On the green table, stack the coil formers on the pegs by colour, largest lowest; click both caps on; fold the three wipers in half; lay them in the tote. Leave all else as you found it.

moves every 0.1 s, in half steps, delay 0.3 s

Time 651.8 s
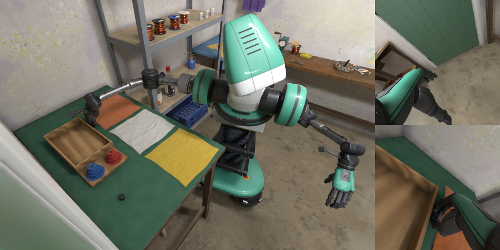C543 R368672435500600500427500569010t515534623i524564625m506554623r490540564l479539557e446629480 L655699350500600501538499593096t515512623i521394624m504394625r487393622l472396602e665675450

Rr500500497l500500498
Rt504522492l500501498
Rr500501497l500501498
hold
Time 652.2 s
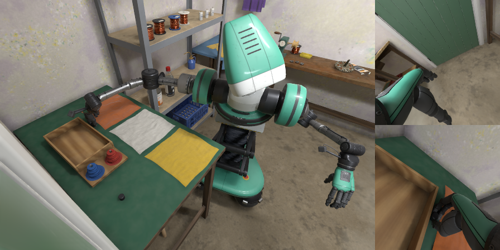C543 R368672435500600500427500569008t514535623i525564626m506553623r490540560l479540555e446629480 L655699350500600501538499593096t515512623i521394624m504394625r487393622l472396602e665675450

hold
Rt504522491i496482493m500495498r499501499l500501499
hold
hold
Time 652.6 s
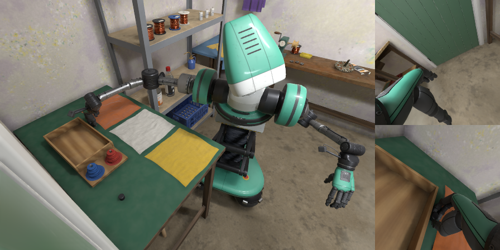C543 R368672435500600500427500569008t515535624i525564626m506553623r490541557l478541552e446629480 L655699350500600501538499593096t515512623i521394624m504394625r487393622l472396602e665675450

Rr500502499
hold
hold
hold
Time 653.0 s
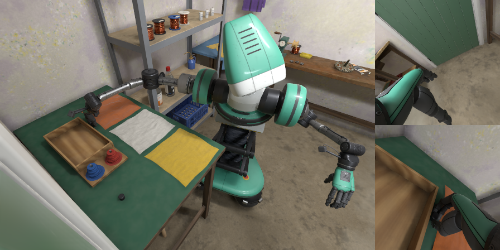C543 R368672435500600500427500569008t515535624i525564626m506553623r490542556l478542551e446629480 L655699350500600501538499593096t515512623i521394624m504394625r487393622l472396602e665675450

hold
R500486500t504522491i496481493m500496499
R500468500
R501448498
R503436497
R501432496
R500436490500498500500t504524490i497479492m499497498e493514471
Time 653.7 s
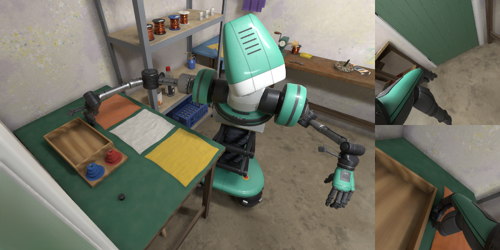C543 R368669435500600500427500569008t515535624i524564626m506553624r490543556l478542551e446629479 L655699350500600501538499593096t515512623i521394624m504394625r487393622l472396602e665675450

R501454467500488500500t504528488i497478491m499495497
R503470446500478500500t504529486i497477490m499494496
R507486438500472500500t505531485i497476490
R510488441500470500500i496475490m500494497
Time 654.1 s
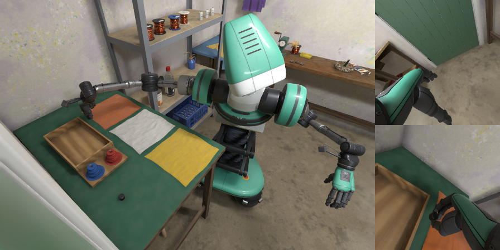C543 R368656434500600500427500568008t516535624i523564626m506552624r490543556l478542551e444632475 L655699350500600501538499593096t515512623i521394624m504394625r487393622l472396602e665675450

R515492450500468500500i494474489m500497499
R522494458500466500500t510527487i492472487m500500501
R523496462500466500500
R523496462500466500500t511526487i492470486m501502502
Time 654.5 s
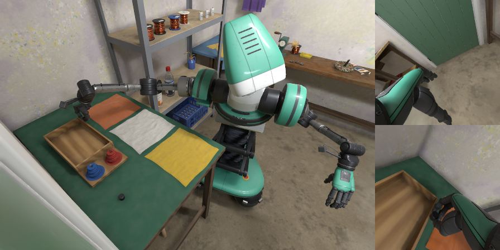C543 R369651422500600500416500554002t511539622i527564626m505548621r490543556l478542551e443634468 L655699350500600501538499593096t515512623i521394624m504394625r487393622l472396602e665675450

R523496462500466500500
R523496462500468500500t512527486m501503502
R522494464497468500500
R523494462498466499500
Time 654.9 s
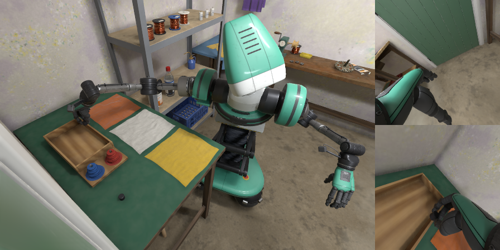C543 R374650414500600501405500533001t511540622i527565626m505547621r490543556l478542551e444634470 L655699350500600501538499593096t515512623i521394624m504394625r487393622l472396602e665675450

R523494462500466500500
R523496462500466500500t512527486m500504503
R523496462498468499500
R523496462498468499500
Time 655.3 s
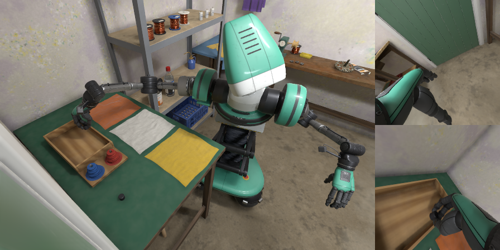C543 R378649406500600500400500510002t513539622i527565626m506547621r490543556l478542551e444633472 L655699350500600501538499593096t515512623i521394624m504394625r487393622l472396602e665675450

R526498465500466500500
R530498467500466500500
R534498471500468500500
R536498472498468499500
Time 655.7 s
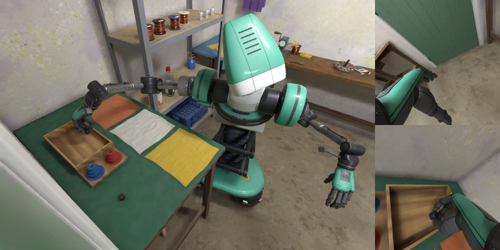C543 R383649398500600500401500486002t514539622i527565626m506547622r490543556l478542551e444634472 L655699350500600501538499593096t515512623i521394624m504394625r487393622l472396602e665675450

R537500474498466499500
R537502474500466500500
R539502475500468500500t512528485m500504501
R540500473500468500500
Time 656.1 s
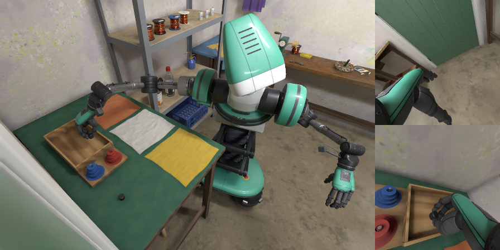C543 R390649392500600500407500464003t514539622i527565626m506548622r490543556l478542551e444633474 L655699350500600501538499593096t515512623i521394624m504394625r487393622l472396602e665675450

R539498472498466499500
R539500472498466499500
R537502474498468499500
R537502474500468500500
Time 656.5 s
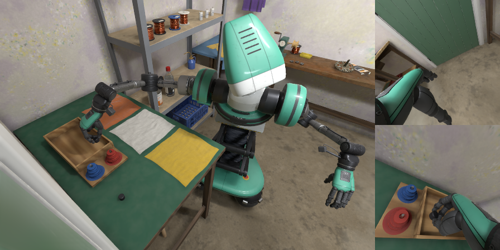C543 R398649387500600501418500443003t515539622i527566626m505549622r490543556l478542551e445631476 L655699350500600501538499593096t515512623i521394624m504394625r487393622l472396602e665675450

R537502474500466500500
R537500474500468500500e498502490
R531500479500474500500e499504494
R521498484498480499500e499506494
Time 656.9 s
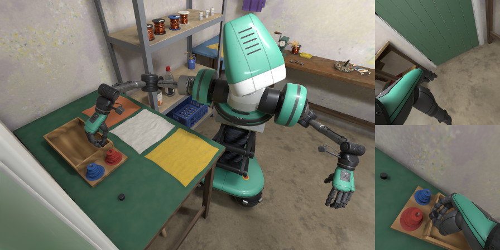C543 R406649381500600500434500425004t516539622i527566626m505550622r490543556l478542551e444632475 L655699350500600501538499593096t515512623i521394624m504394625r487393622l472396602e665675450

R512502492
hold
R500498500500500500500
hold
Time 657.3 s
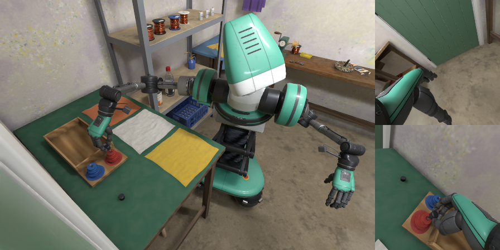C543 R412649376500600500449500414004t516539622i527566626m505550622r490543556l478542551e444633473 L655699350500600501538499593096t515512623i521394624m504394625r487393622l472396602e665675450

hold
hold
R500502503
R501504506
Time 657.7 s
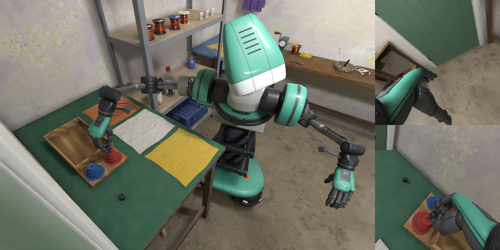C543 R412649376500600500451500413004t516539622i527566626m505550622r490543556l478542551e444634473 L655699350500600501538499593096t515512623i521394624m504394625r487393622l472396602e665675450

R501506508
R501508506
R500508503
R500506500
R500506500
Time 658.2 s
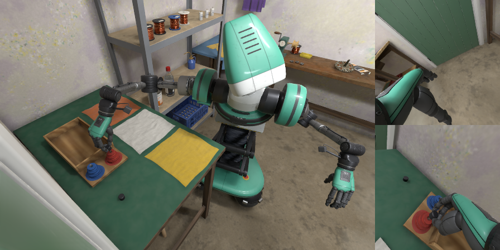C543 R412650377500600500451500413004t516539622i527566626m505550622r490543556l478542551e444632475 L655699350500600501538499593096t515512623i521394624m504394625r487393622l472396602e665675450

hold
R500504500
R500502500
R500502500
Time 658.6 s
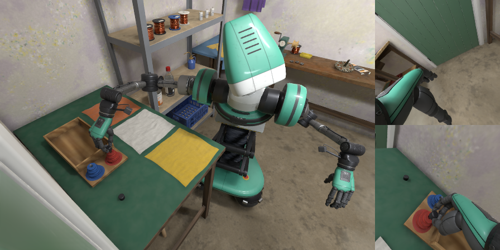C543 R412652377500600500451500413004t516539622i527566626m505550622r490543556l478542551e445631476 L655699350500600501538499593096t515512623i521394624m504394625r487393622l472396602e665675450

R500502500
R500504500
hold
R500502503
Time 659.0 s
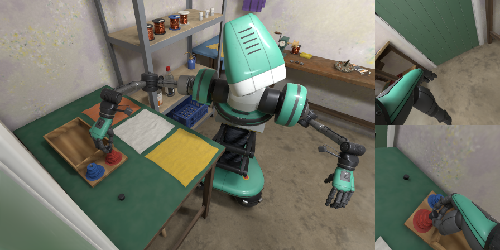C543 R412653377500600500451500413004t516539622i527566626m505550622r490543556l478542551e445631476 L655699350500600501538499593096t515512623i521394624m504394625r487393622l472396602e665675450

R500502503
R500504500
hold
R500504500
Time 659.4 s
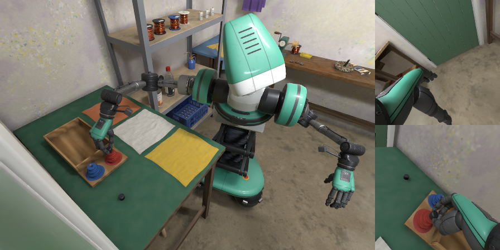C543 R412653377500600500451500413004t516539622i527566626m505550622r490543556l478542551e445631477 L655699350500600501538499593096t515512623i521394624m504394625r487393622l472396602e665675450

R500504500
R502504501
R500504500t510527486m501500501
R500502500
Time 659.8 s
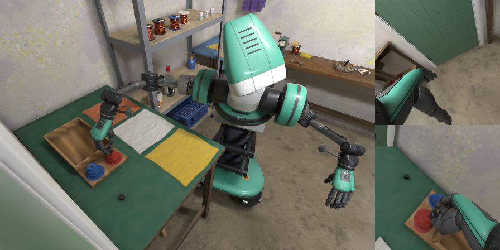C543 R412654377500600500451500413004t516539622i527566626m505550623r490543556l478542551e445631477 L655699350500600501538499593096t515512623i521394624m504394625r487393622l472396602e665675450

R500504500
hold
R500500500
hold
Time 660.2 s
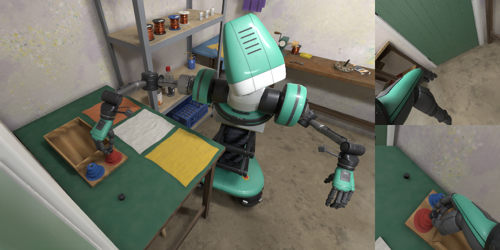C543 R412655377500600500450500413004t516539623i527566626m506550623r490543556l478542551e445631477 L655699350500600501538499593096t515512623i521394624m504394625r487393622l472396602e665675450

hold
hold
hold
hold
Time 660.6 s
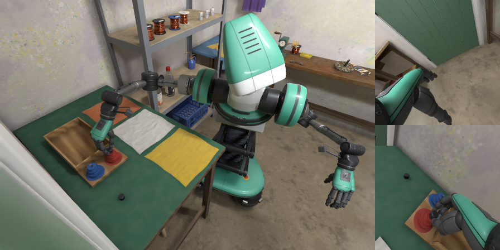C543 R412655377500600500450500413004t517538623i527566626m506550623r490543556l478542551e445631477 L655699350500600501538499593096t515512623i521394624m504394625r487393622l472396602e665675450

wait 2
R502502501
hold
R502504501
hold
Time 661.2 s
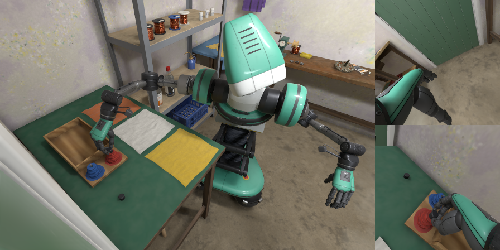C543 R412655377500600500450500413004t517538623i527566626m506550623r490543556l478542551e445631477 L655699350500600501538499593096t515512623i521394624m504394625r487393622l472396602e665675450

R500504500
R500506500
hold
R502506501
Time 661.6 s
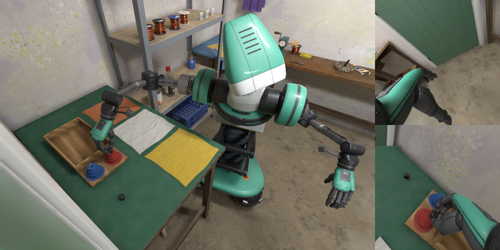C543 R412655377500600499450500413004t517538623i527566626m506550623r490543556l478542551e445630478 L655699350500600501538499593096t515512623i521394624m504394625r487393622l472396602e665675450

hold
R500508500
hold
R500508500
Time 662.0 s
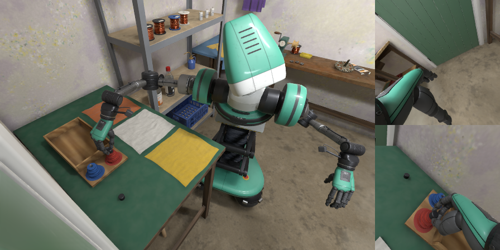C543 R412655377500600499450499413004t517538623i527566626m506550623r490543556l478542551e445630478 L655699350500600501538499593096t515512623i521394624m504394625r487393622l472396602e665675450

R500510500
hold
R502512501
hold
hold
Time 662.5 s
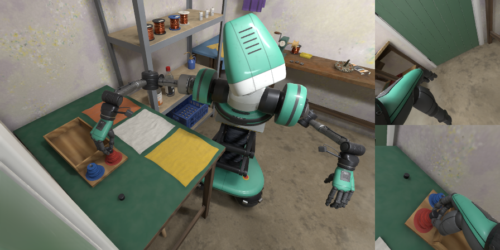C543 R412655377500600499450499413004t517538623i527566626m506550623r490543556l478542551e445630478 L655699350500600501538500593096t515512623i521394624m504394625r487393622l472396602e665675450

R500514500t508527487i493469486m500501500
hold
R500516500
Ri496470487
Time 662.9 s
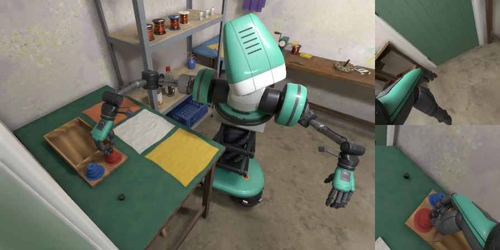C543 R412655377500600499450499413004t517538623i527566626m506550623r490543556l478542551e445630478 L655699350500600501538500593096t515512623i521394624m504394625r487393622l472396602e665675450

R500518500i497471488m500503501
hold
Rt501527487i502472489m501506504
Rt497523490m500496497
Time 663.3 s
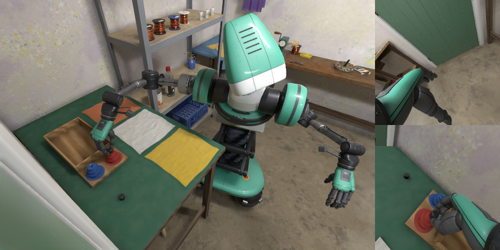C543 R412655377500600498450499413005t519538623i522567626m506548622r490543556l478542551e445629478 L655699350500600501538500593096t515512623i521394624m504394625r487393622l472396602e665675450

Rt495522490i504474490m500495495
hold
Rt494524489m500499499
R501514498t495525489i502472488m500501501
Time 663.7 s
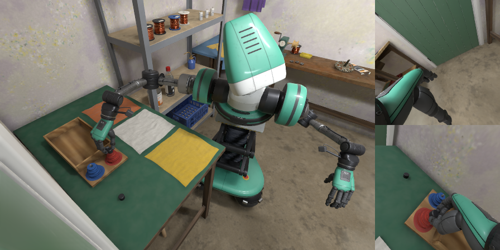C543 R412656378499600498450498413004t526538623i519566626m506548622r490543556l478542551e445629479 L655699350500600501538500593096t515512623i521394624m504394625r487393622l472396602e665675450

R503508500
R501502498t497525489i502472488m499500500
R500498500t497523491m500500499
R502496501t500511496i500488496m501500500
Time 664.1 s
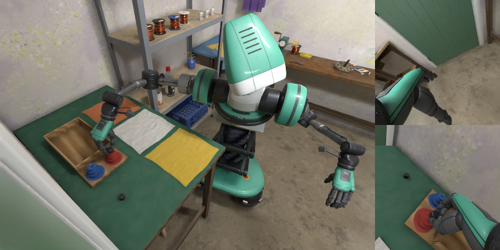C543 R412656377500600498450498413002t521537623i517565625m505543617r490543556l478542551e445629478 L655699350500600501538500593096t515512623i521394624m504394625r487393622l472396602e665675450

Rt506499500i490501500m500499500
R504498501t505499500i490501500m500500499
Rt503498500i496500499m500502500
Rt501498500i499500499m500504501
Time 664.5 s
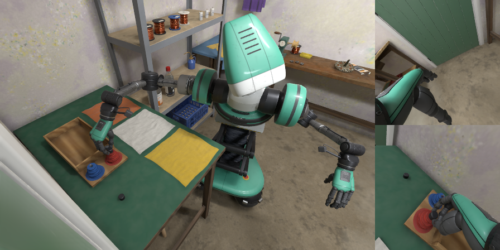C543 R412655377500600500450500413002t515537623i526565626m505544618r490543556l478542551e445630477 L655699350500600501538499593096t515512623i521394624m504394625r487393622l472396602e665675450

Rt501496500i498502500m500506502
Rt498490500i501510500m501521505r500498504l501498502
Rt496489501i503511500m501524507r500499503l500499503
Rt496491501i505506500m501522506r500498507l500498506
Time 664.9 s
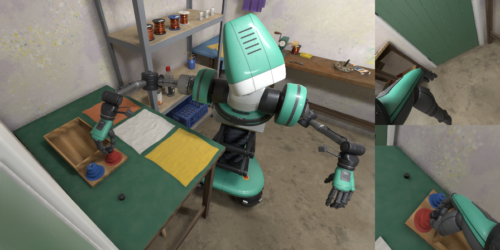C543 R412655377500600500450500413007t520534624i517568625m505544617r490543556l478542551e445630477 L655699350500600501538499593096t515512623i521394624m504394625r487393622l472396602e665675450

Ri503499500r500500504
Rt498498500i501496500m500504501r500500502l500500503
Ri502496500r500500502l501500502
Ri502496500
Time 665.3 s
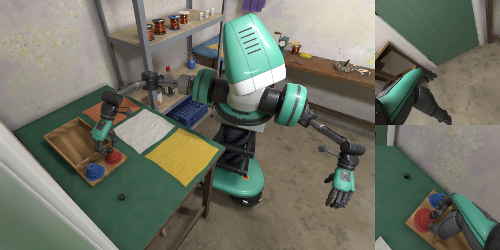C543 R412655377500600500451500413035t517523624i520579626m506568624r490541560l478540555e445630477 L655699350500600501538499593096t515512623i521394624m504394625r487393622l472396602e665675450

Ri502496500r500500502
R501492498m500501500r500500502l500500501
R503480497
R504470493r500499501
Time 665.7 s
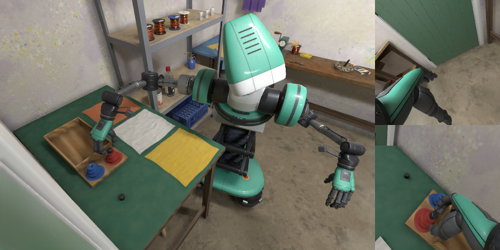C543 R412655377500600500451500413037t515521624i523575626m506572625r490541564l479539559e445630477 L655699350500600501538499593096t515512623i521394624m504394625r487393622l472396602e665675450

R504468493
R502476494
R501488498
hold
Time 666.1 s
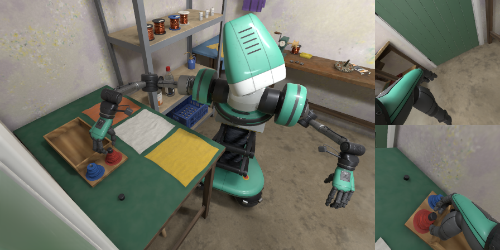C543 R413652376500600500451500413036t515521624i523572626m506573625r490541566l478539559e444632475 L655699350500600501538499593096t515512623i521394624m504394625r487393622l472396602e665675450

hold
hold
Rt508504500i501507500m500502501
Rt534520496i502523499m500515504r500497508l501499503
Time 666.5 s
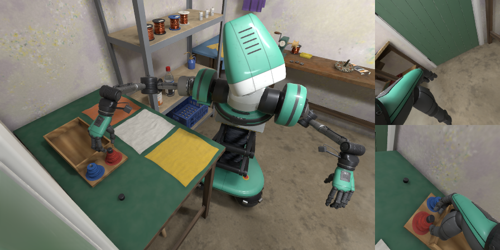C543 R413649376500600500451500413036t515521624i523572626m506573625r490540566l478539559e444634472 L655699350500600501538499593096t515512623i521394624m504394625r487393622l472396602e665675450

Rt550540482i503552487m500538502r498515541l499502522
Rt542556465i502558475m499567484r493563552l490529543
Rt510560456i501542475m498556479r493597525l482574528
Rt488545465i500518485r495581493l483577501
Rt492520483i500507493m499510491l488549482
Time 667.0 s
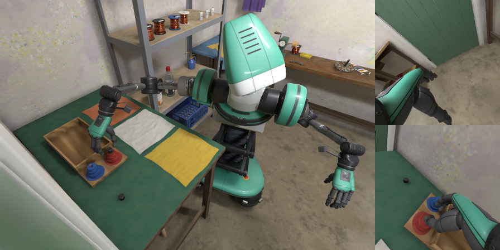C543 R413649376500600500451500413041t550540620i526600624m506591629r490538582l478537567e444634472 L655699350500600501538499593096t515512623i521394624m504394625r487393622l472396602e665675450

Rt495505497i498497504m500501499r500510492l497513491
Rt498490508i492472522m499475514r501488508
Rt490476513i490439530m500423512r503446516l503475514
Rt479463510i494420519m502404474r506411489l513435506
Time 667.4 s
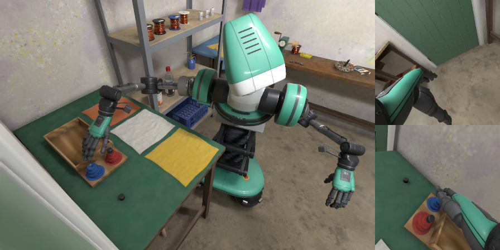C543 R413649376500600500451500413028t561601575i527641599m504647608r483636606l460617590e444634472 L655699350500600501538499593096t515512623i521394624m504394625r487393622l472396602e665675450

Rt468456498i499438504m502432455r506425455l518426474
Rt475468494m502475462r506462453l511451459
Rt486482495i500489497m501496485l507486470
Rt494496496i500497499m500498493r500499493l503500488
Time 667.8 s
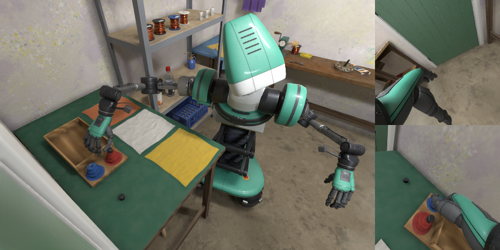C543 R413649376500600500451500413000t548578588i517583629m504568617r484578618l466587604e444634472 L655699350500600501538499593096t515512623i521394624m504394625r487393622l472396602e665675450

Rt497498498m500500495r500500494l501500495
R502502501t497498498i500498500l501501497
R500506503
R500508503
